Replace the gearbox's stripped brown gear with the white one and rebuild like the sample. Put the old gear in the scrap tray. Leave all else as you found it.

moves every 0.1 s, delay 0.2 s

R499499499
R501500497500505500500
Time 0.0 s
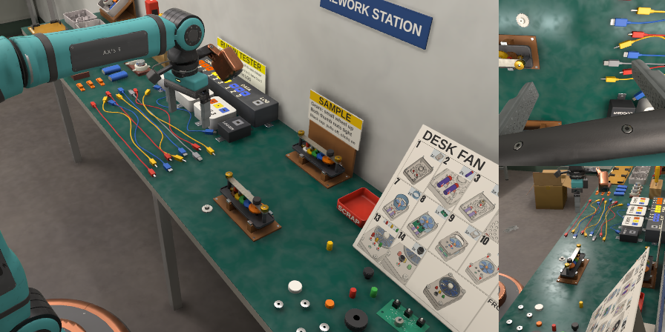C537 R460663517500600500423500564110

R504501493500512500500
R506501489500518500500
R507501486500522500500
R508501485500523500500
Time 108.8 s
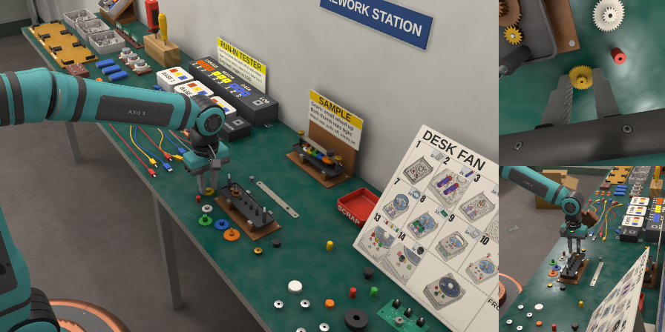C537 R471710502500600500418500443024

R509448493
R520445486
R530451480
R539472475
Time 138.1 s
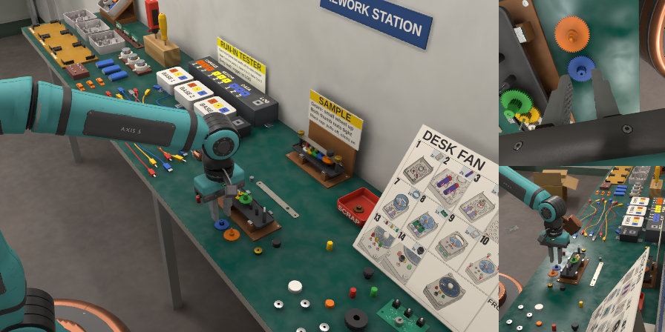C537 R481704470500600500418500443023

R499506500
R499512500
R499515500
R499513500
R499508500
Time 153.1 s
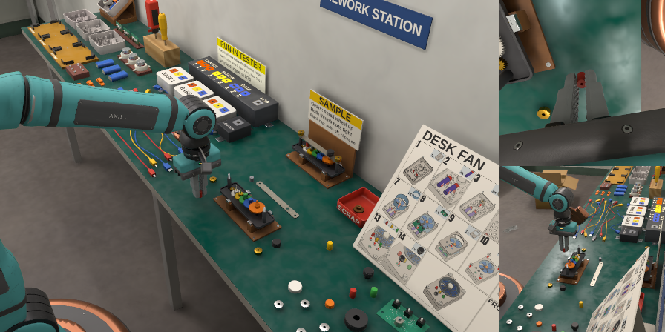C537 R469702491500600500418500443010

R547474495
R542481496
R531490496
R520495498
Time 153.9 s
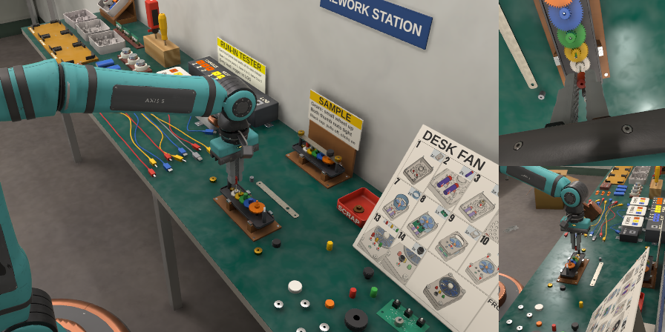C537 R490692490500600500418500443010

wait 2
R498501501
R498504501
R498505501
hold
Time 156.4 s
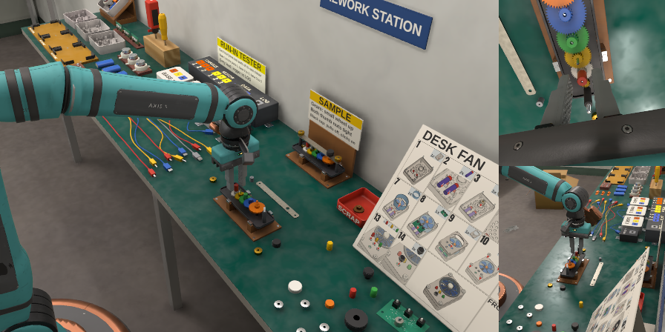C537 R490695490500600500418500443024

R516499538
R519516547
R520526548
R516530541
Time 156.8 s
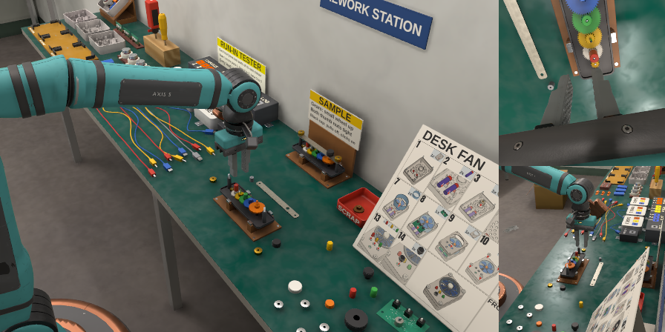C537 R494691499500600500418500443024

R513528532
R507523519
R503517510
R500511503
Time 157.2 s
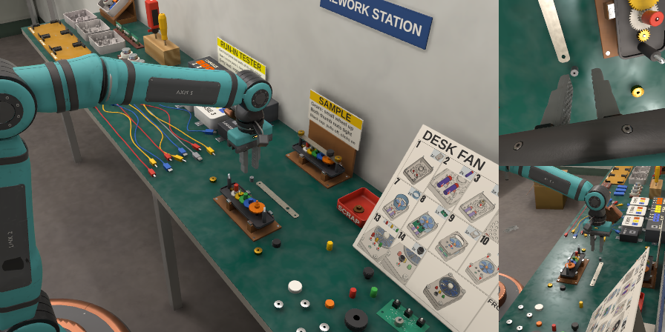C537 R499701512499600500418499443024

R499506500
hold
hold
hold
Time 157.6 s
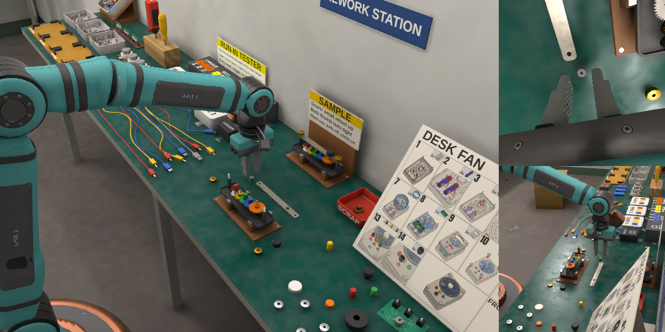C537 R500705514499600500418500443024

R499505500
R499511500
R499514500
R499512500
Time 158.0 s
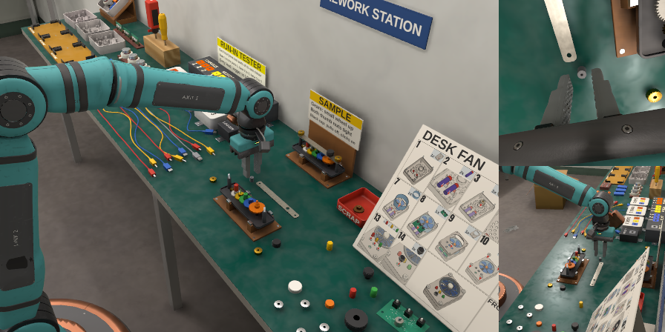C537 R500707514500600500418500443024

R499507500
R499504500
hold
hold
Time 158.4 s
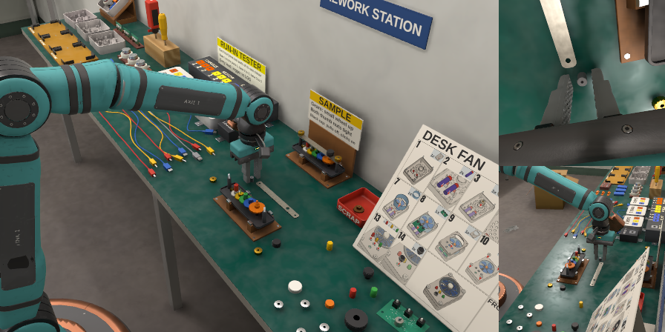C537 R500710514500600500418500443024

hold
R499499499500500499476
hold
hold
hold
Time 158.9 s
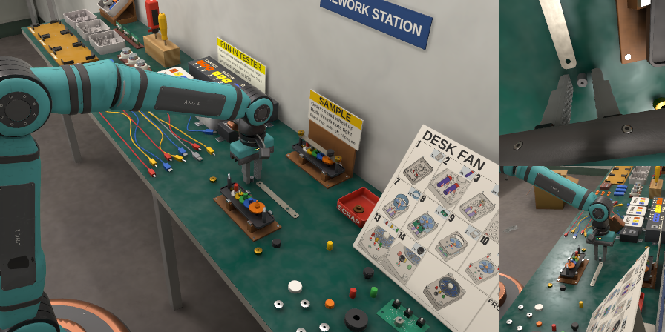C537 R500710514500600500418500443010

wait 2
R498491498
R497484495
R494474483
R491470470
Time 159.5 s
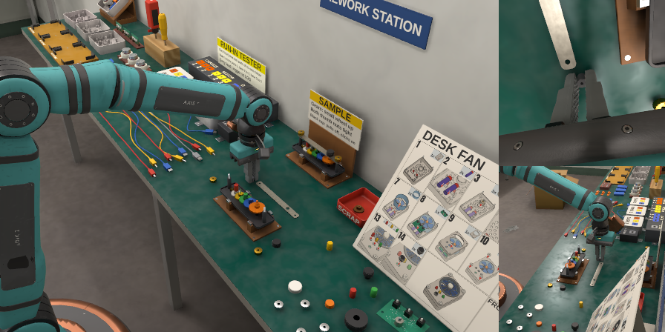C537 R500710514500600500418500443010

R488467456
R486467448
R486471447
R487477452
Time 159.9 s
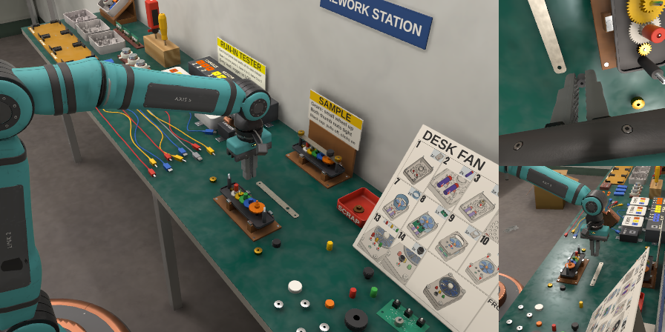C537 R497700504500600501418501443010

R489485463
R493492474
R495497485
R497500492
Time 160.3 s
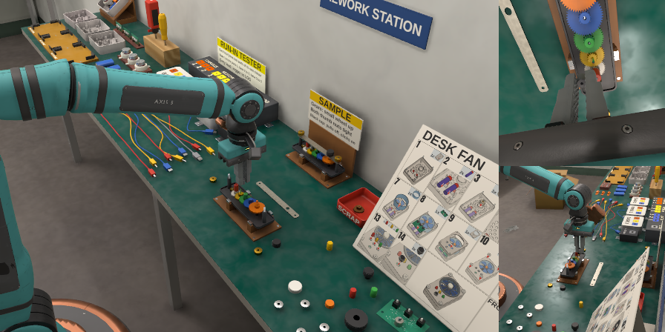C537 R494693488500600501418501443010

R498501497
hold
hold
hold
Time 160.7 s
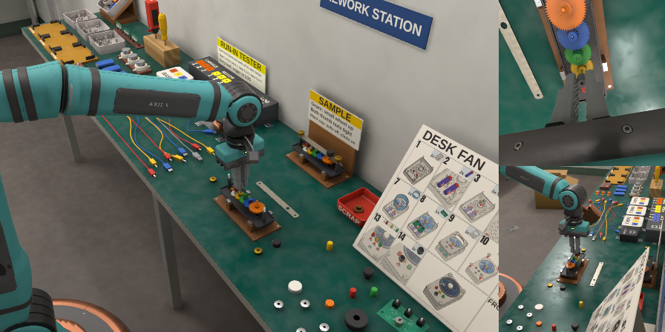C537 R493693486500600500418500443010

R499501500
R499504500
R499505500
hold
hold
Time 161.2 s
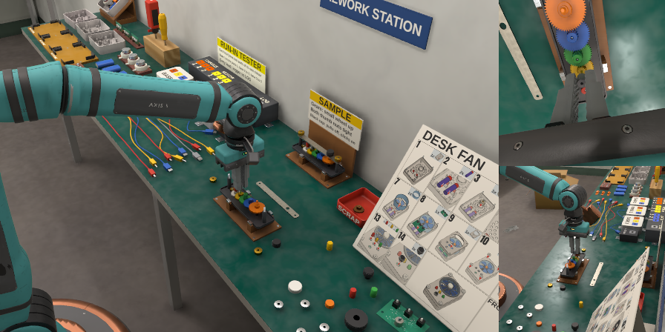C537 R493694486500600500418500443010

hold
R498503500
R498506500
R499507500
R499505500
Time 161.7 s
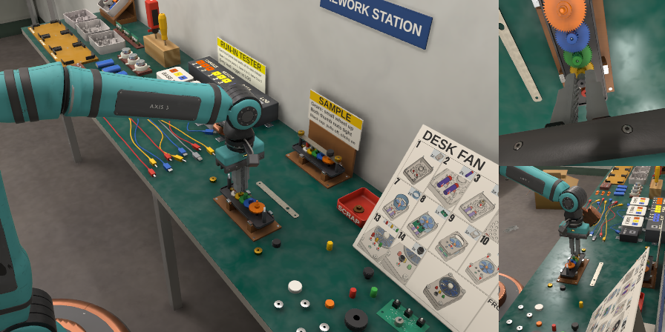C537 R493696486500600500418500443010

R499503499
R499501499500500500514
hold
hold
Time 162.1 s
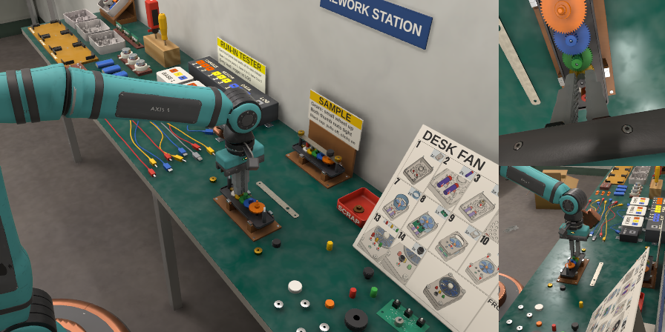C537 R493698486500600500418500443010

hold
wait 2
R498490500
R499483500500500500505
R503482501
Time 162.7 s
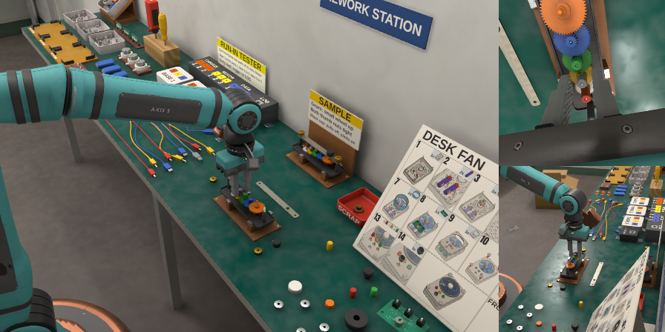C537 R493697485500600500418500443024

R510487502
R522497505
R534505508
R547512510
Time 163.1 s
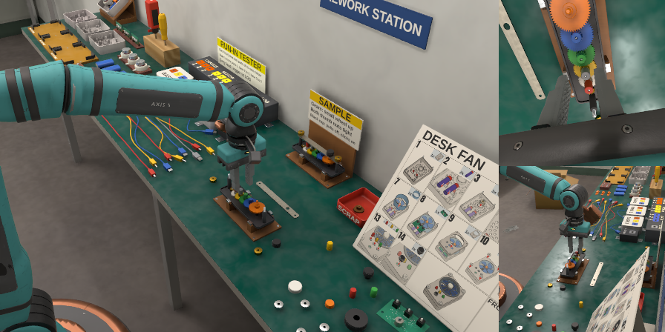C537 R496693486500600500418500443029

R553518511
R549520510
R540521508
R524518505
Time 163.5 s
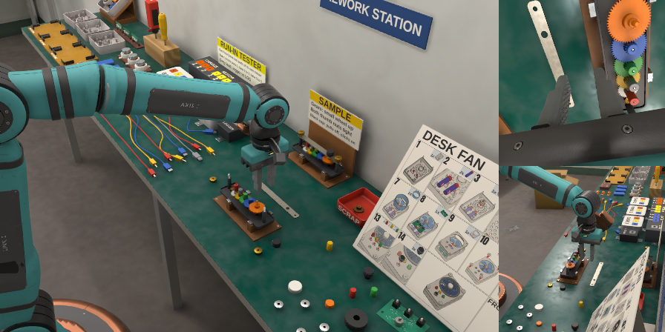C537 R512698490500600500418500443029

R511515503
R503510501
R499506500
R499503500
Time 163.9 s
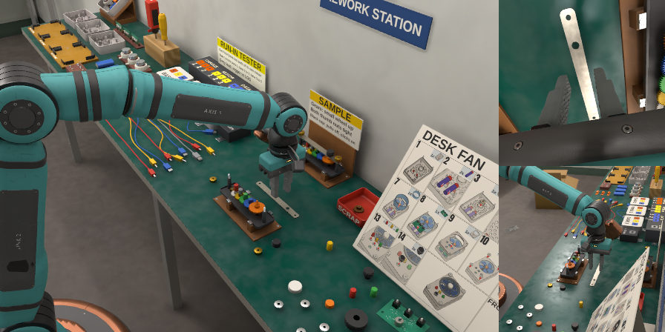C537 R519704491500600500418500443029

hold
hold
hold
R495505505
R493510509
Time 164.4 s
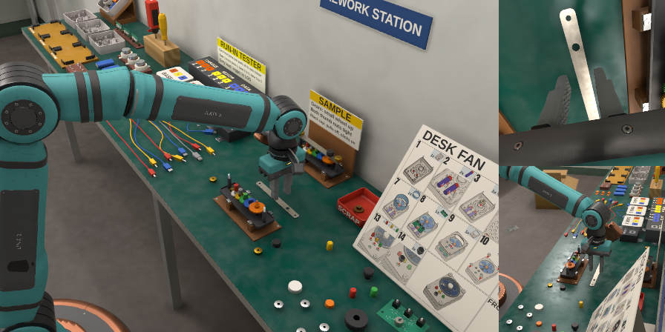C537 R519705491500600500418500443029

R492514510
R494514508
R496510504
R497507502
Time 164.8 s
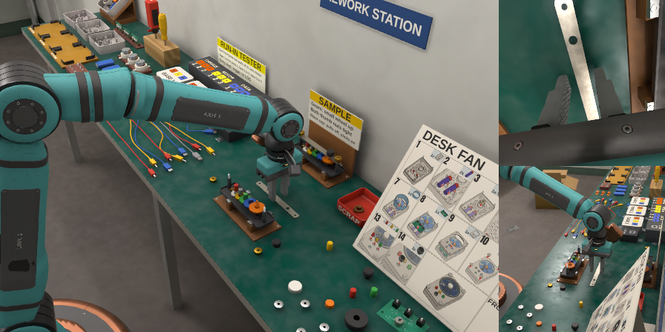C537 R517709494500600500418500443029

R498502500
hold
hold
R499499500500500500471
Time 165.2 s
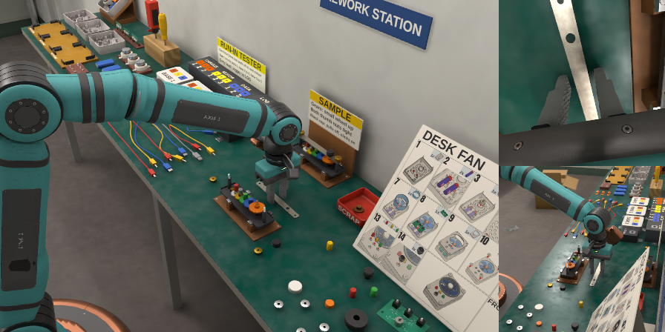C537 R517711495500600500418500443029

hold
hold
hold
hold
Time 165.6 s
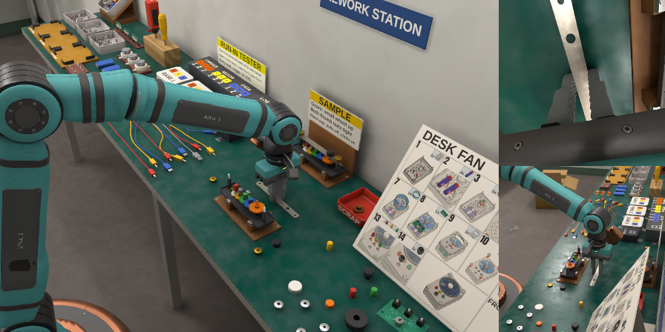C537 R517711495500600500418500443016

hold
R496491498
R492482495
R483469489
R475461483
R467456478
R463456475
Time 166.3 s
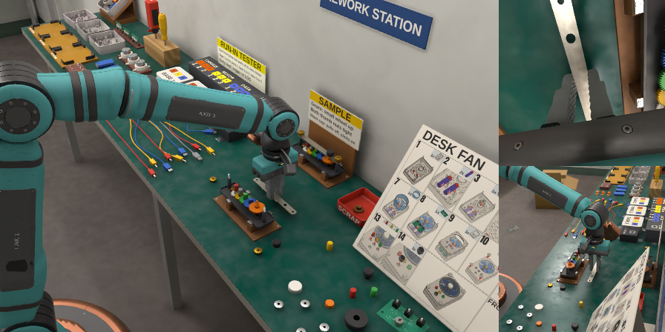C537 R513704492500600500418500443016

R463463475
R466471478
R474484483
R482493489
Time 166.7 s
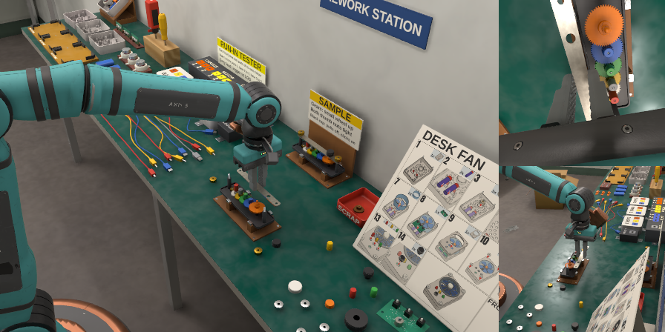C537 R501691483500600500418500443016

R490501494
hold
R498501499
hold
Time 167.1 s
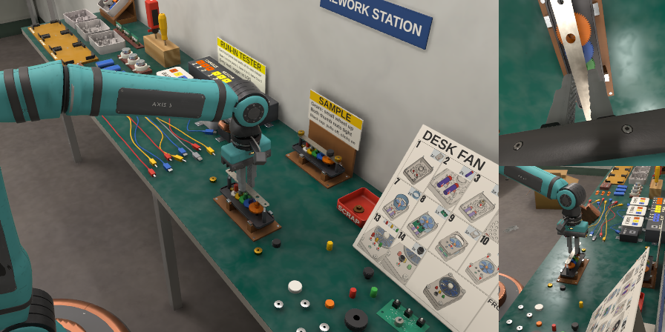C537 R497690481500600500418500443016

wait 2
R499502500
R499504500500501500500
R499505500
R499503500
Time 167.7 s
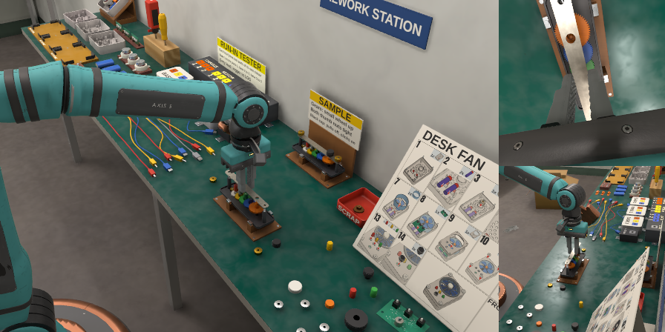C537 R497691481500600500418500443016

hold
hold
hold
R498502500
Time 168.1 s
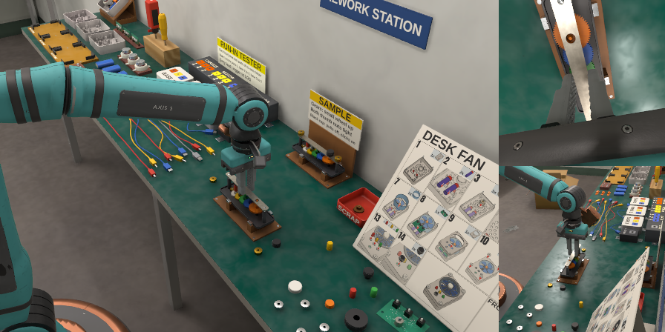C537 R497693481500600500418500443016

R498505500
R498506500
R499504500
hold
R499500499500500500513
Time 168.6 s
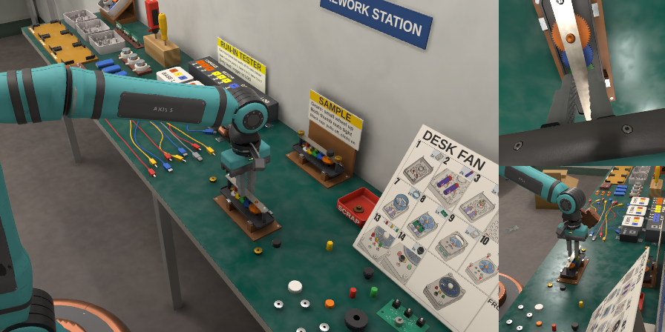C537 R497695481500600500417500443016

hold
hold
hold
hold
hold
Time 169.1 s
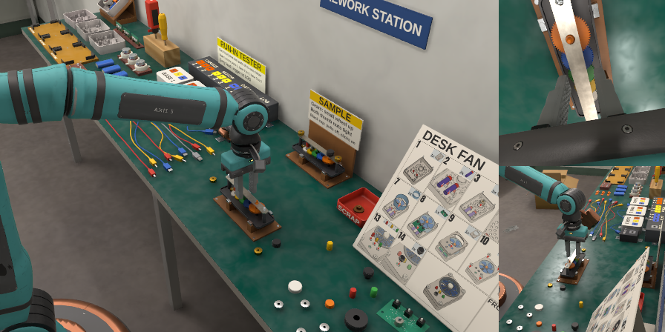C537 R497695480500600500417500443029

R495493505500499500500
R491488512500498500500
R481487525500496499500
R473492537500494499500
R467500546500492500500
R464507551500491500500
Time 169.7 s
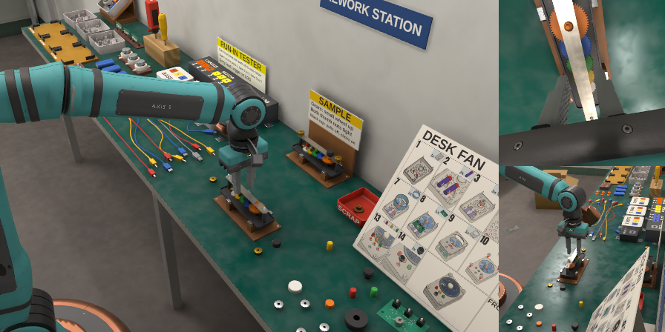C537 R493692485500600500419500441029

R463514552501491500500
R464519550501490500500
R469523542501490500500
R476525533500490501500
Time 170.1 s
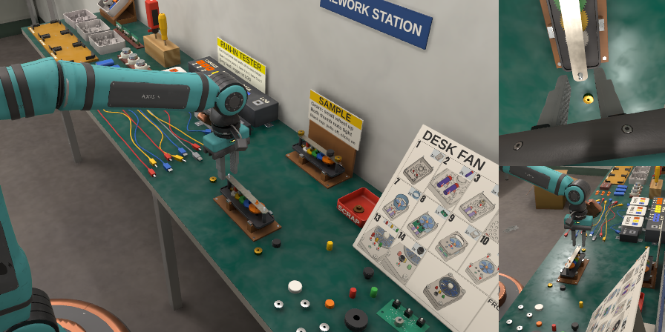C537 R482695502501600500425500433029

R484522521501491501500
R491518511501492501500
R495511504501494500500
R498506501500496500500
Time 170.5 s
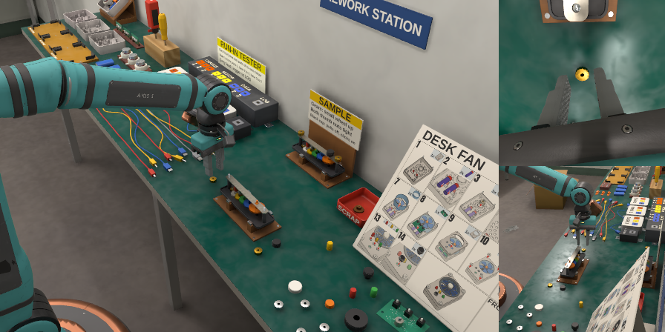C537 R474703512500600500433500425029

hold
R499501500500499500500
hold
hold
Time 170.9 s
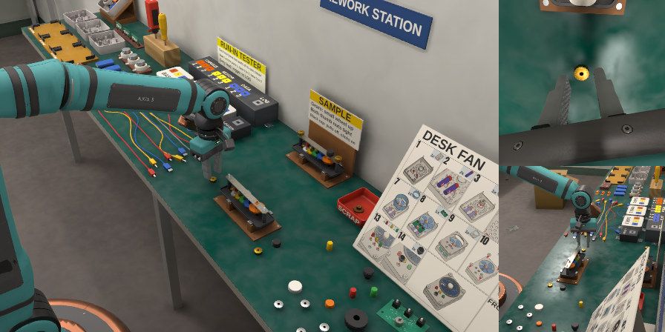C537 R473706513500600500437500422029

hold
R500505500
R500511500
R500513500
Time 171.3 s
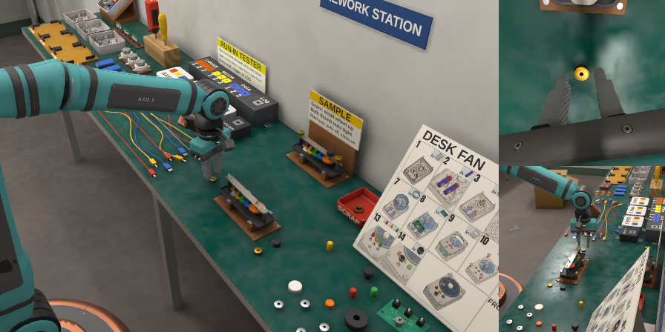C537 R473706513500600500437500422029

R499511499
R499507499
R499504499
hold
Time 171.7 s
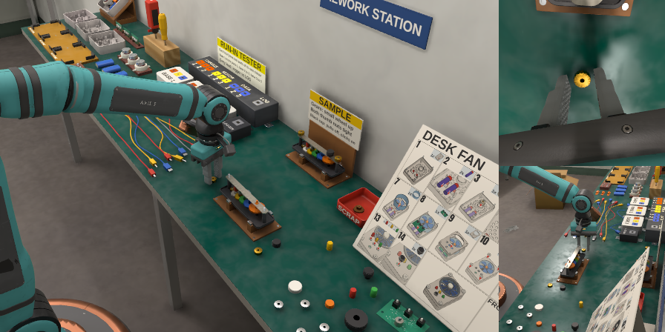C537 R473710513500600500437500422029

R499500500
R499499500500500500471
hold
hold
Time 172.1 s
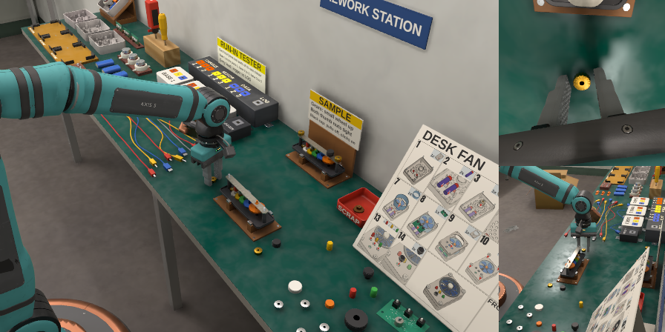C537 R473711513500600500437500422018

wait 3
R500491499500497500500
R501481498500493500500
R505468492500486500500
R510459485500480500500
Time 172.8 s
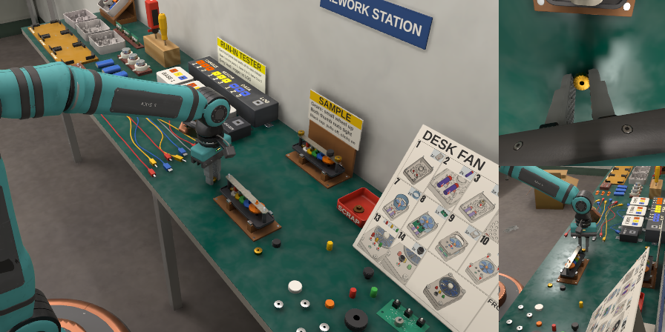C537 R473710513500600500438500421017

R516456475500477500500
R521458468500475500500
R523467466500475500500
R521476469500475499500
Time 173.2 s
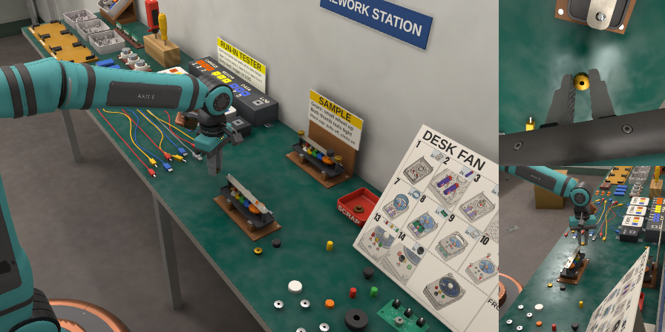C537 R477697508500600500457500410017

R516486476499475499500
R511493483499475499500
R506499490499475500500
R502502495500475500500
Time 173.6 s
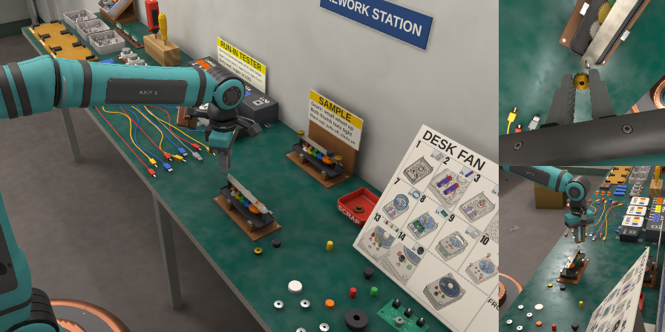C537 R484690498500600500486500401017

R500501498500472500500
R499500500500471500500
R499499500500478500500
R499499500500488500500
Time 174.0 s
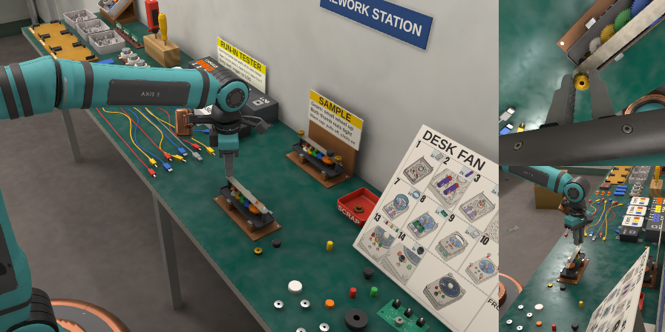C537 R485690497500600500516500401017

hold
hold
hold
R499503500
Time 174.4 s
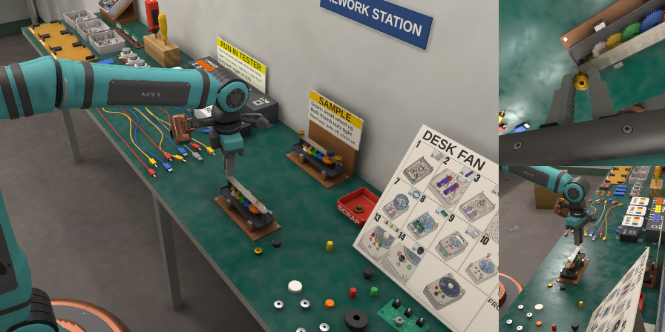C537 R485690497500600500531500405017

R499507500
R499508500
R499506500
R499503500
hold
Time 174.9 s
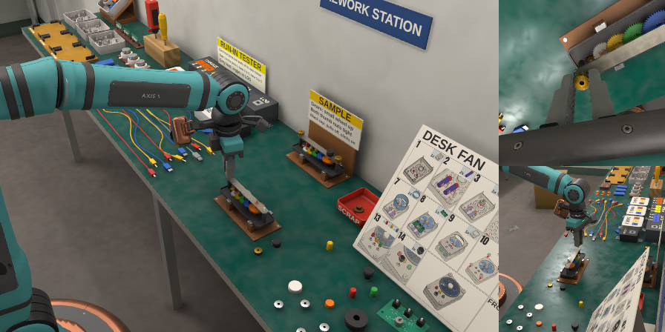C537 R485693497500600500531500405017

hold
R499500500500522500500
R499500500500546500500
R499500500500565500500
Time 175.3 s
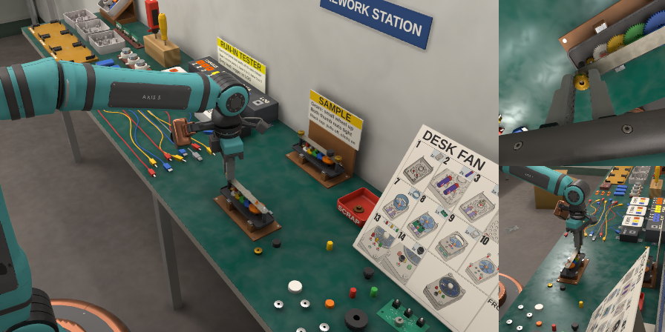C537 R485693497500600500530500405017

R499500500500571500500
R499500500500572500500
R499500500500572500500
R499500500500573500500
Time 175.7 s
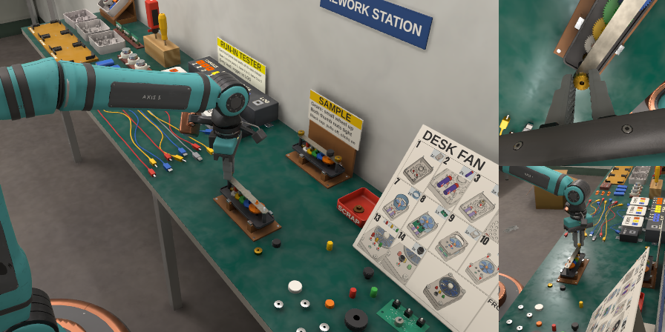C537 R485693497500600500462500408017

R499500500500573500500
R499500500500573500500
R499500500500573500500
R499500500500573500500
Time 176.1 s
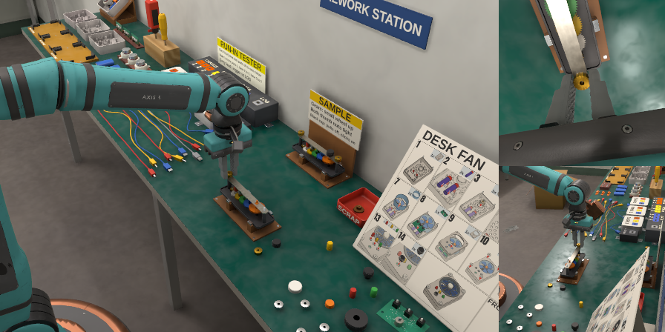C537 R485693497500600500406500466017

R499500500500573500500
R499500500500572500500
R499500500500572500500
R499500500500573500500
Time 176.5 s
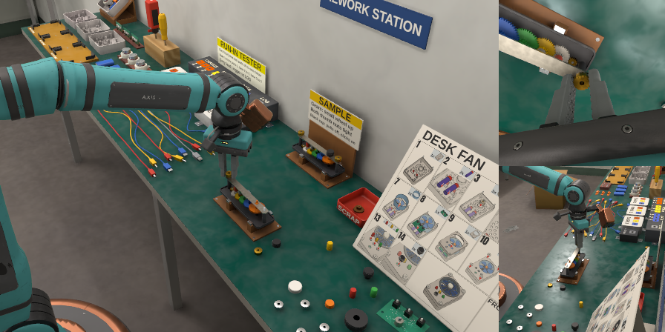C537 R485693497500600500412500548017

R499500500500573500500
R499500500500573500500
R499500500500573500500
R499500500500573500500
